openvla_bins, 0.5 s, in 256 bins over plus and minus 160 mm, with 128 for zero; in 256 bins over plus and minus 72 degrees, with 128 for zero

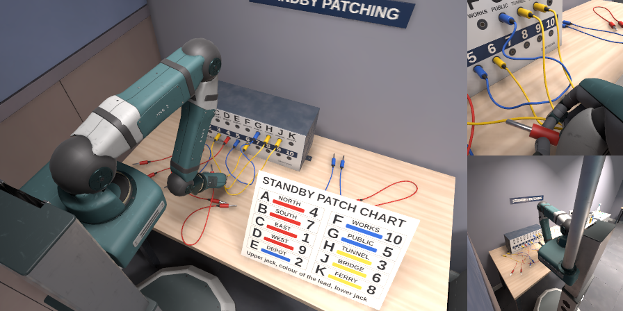R -76 78 1118, -17 0 99, 98 10 17, 2, tips 17 34 106, 19 57 107, 6 45 63. Base. Camera 963, -5 -65 -76

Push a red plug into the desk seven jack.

167 108 102 115 126 184 0 128 128 128 128 128 128 128 128 128 128 128 128
